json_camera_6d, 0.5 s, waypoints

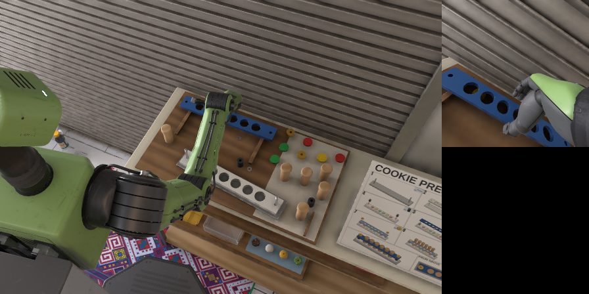R 21 -118 1431, -3 50 87, 44 -77 46, 64, tips 15 7 125, 24 86 125, 6 86 125, -10 40 66. Base. Camera 1210, -4 -52 -85
{"arm": {"position": [0.021, -0.118, 1.431], "rotation": [-0.900, -0.389, 0.199, 0.436, -0.773, 0.460], "gripper": 0.064, "thumb": [0.015, 0.007, 0.125], "index": [0.024, 0.086, 0.125], "middle": [0.006, 0.086, 0.125], "ring": [-0.010, 0.040, 0.066]}, "base": [0.000, 0.000, 0.000]}

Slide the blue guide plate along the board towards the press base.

{"arm": {"position": [0.023, -0.108, 1.447], "rotation": [-0.900, -0.389, 0.198, 0.436, -0.774, 0.460], "gripper": 0.064, "thumb": [0.015, 0.007, 0.125], "index": [0.024, 0.086, 0.125], "middle": [0.006, 0.086, 0.125], "ring": [-0.010, 0.040, 0.066]}, "base": [0.000, 0.000, 0.000]}
